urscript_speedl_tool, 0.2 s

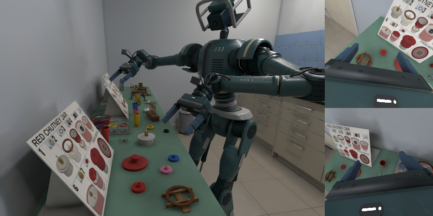R -239 130 1007, -62 57 -54, -66 1 75, 110. L 45 224 591, -66 59 -46, -58 -1 82, 110. Base. Camera 463, 0 27 96, 100 0 0

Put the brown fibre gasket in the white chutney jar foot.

speedl(in_tool([0.000, 0.000, 0.000, 0.00, 0.00, 0.00]), a=5) # right
rq_move(0) # right
speedl(in_tool([-0.194, -0.041, 0.104, 0.38, -0.06, -0.31]), a=5) # left
rq_move(0) # left
set_base([0.000, 0.000, 0.00])
